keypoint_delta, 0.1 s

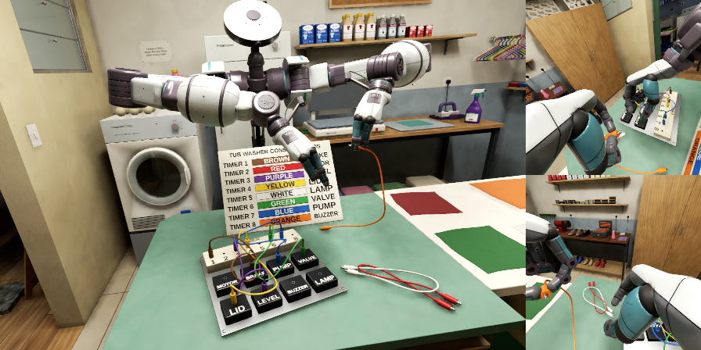R 143 296 749, 50 87 6, 11 1 -99, 17, tips 21 32 153, 23 84 155, 9 55 92. L 252 236 793, -19 98 5, 34 1 94, 0, tips 24 -43 133, 28 -69 136, 9 -56 78. Base. Camera 536, -2 35 94, 100 7 0

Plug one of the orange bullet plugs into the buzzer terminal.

R500498500501500499501500499t500500500i500500499m500500500 L512442496493498508489498499t501492497i501508496m500500500 B500500500
